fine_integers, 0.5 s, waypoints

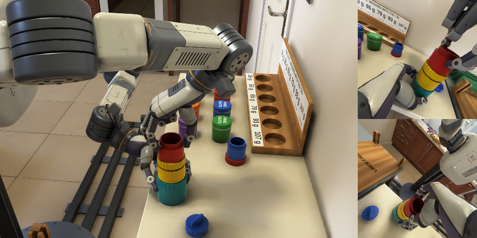R 486 -209 155, 0 0 -100, -100 -2 0, 46, tips 14 16 124, 24 76 125, 7 78 125, -10 42 56, -22 41 51. L 483 -198 36, 32 -83 -45, -93 -36 0, 58, tips 16 -11 124, 24 -84 125, 6 -84 125, -11 -43 56, -22 -42 51. Base. Camera 480 -784 582, 3 84 -54, 100 -4 0
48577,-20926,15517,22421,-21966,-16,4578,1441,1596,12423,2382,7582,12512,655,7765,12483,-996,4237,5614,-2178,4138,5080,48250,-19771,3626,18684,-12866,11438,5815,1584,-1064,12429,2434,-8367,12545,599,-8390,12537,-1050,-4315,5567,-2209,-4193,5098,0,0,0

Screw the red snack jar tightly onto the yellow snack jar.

48280,-20797,15279,6602,-30724,-59,3090,1736,3700,12023,2262,6656,12368,630,6635,12233,-1002,4296,5607,-2109,4058,5145,48289,-19795,3578,18688,-12857,11450,4325,1742,-4362,11735,2172,-6535,12276,549,-6786,12211,-1026,-4263,5573,-2168,-4188,5094,5,23,-3
